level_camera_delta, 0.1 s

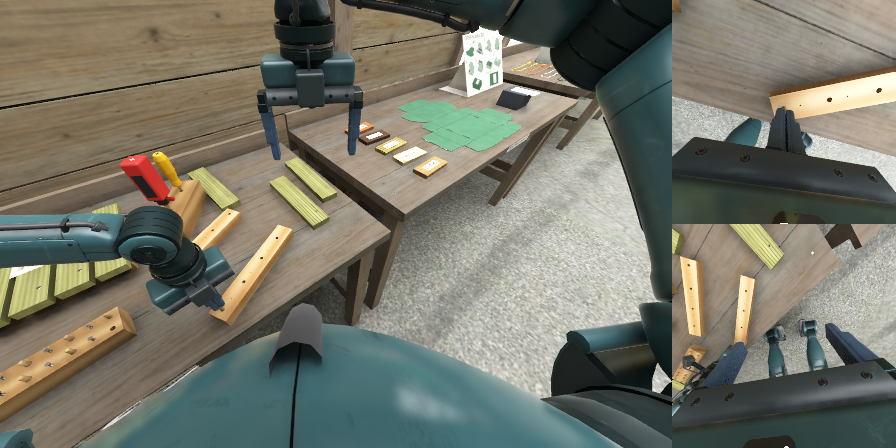R -35 182 334, 0 100 0, 99 0 12, 110. L -239 434 188, 0 100 0, 73 0 68, 0. Base. Camera 499, 0 73 68, 100 0 0

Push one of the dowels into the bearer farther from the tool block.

R500500500 L500504500500500500501 B500500500
